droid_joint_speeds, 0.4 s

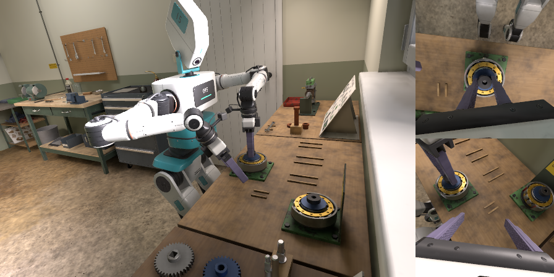R joints 77 90 -75 124 -81 62 -16, 416 -304 917, 33 38 -87, 75 -67 0, 119. L joints 98 -4 -96 83 -81 85 -79, 400 -94 892, 0 0 -100, -27 96 0, 39. Torso joints 309. Base. Camera 755 -1018 1363, -49 79 -36, 87 48 -12

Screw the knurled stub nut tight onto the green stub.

[0.00, 0.00, 0.00, 0.00, 0.00, 0.00, 0.00, 0.07, -0.03, 0.02, 0.04, 0.03, -0.05, 0.02, -1.96, 1.00, -0.001, 0.000, 0.000, 0.000]
